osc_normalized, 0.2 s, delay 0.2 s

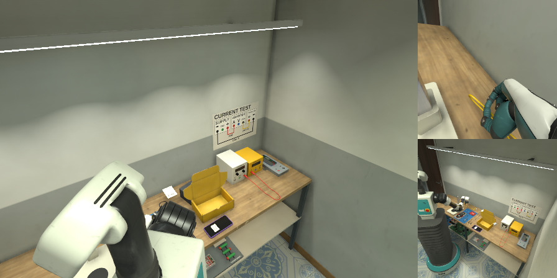R 571 -409 65, 6 27 -96, 98 -21 0, 0, tips 18 38 106, 20 47 107, 6 45 63, -10 43 56, -22 42 51. Base. Camera -183 163 999, 21 -84 -50, -97 -22 -4

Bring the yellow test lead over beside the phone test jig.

[-0.043, -0.061, 0.177, -0.020, 0.000, -0.049, 1.00, 0.000, 0.000, 0.000, 0.000, -0.006, -0.006, 0.000, 0.000, 0.000, 0.000, 0.000, 0.000, 0.000, 0.000, 0.000, 0.000, 0.000, 0.000]
